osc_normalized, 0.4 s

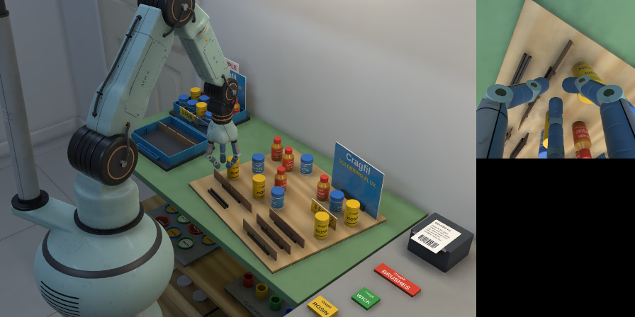R 424 -65 94, 1 0 -100, 87 -49 1, 19, tips 0 -18 147, 15 9 146, -15 9 146. Base. Camera -823 -794 1064, 73 40 -55, 48 -88 0

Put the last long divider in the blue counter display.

[-0.152, -0.283, -0.066, 0.000, 0.000, 0.000, 0.72, 0.000, 0.000, 0.000, 0.000, 0.000, 0.000, 0.000, 0.000, 0.000, 0.000, -0.002, 0.000]
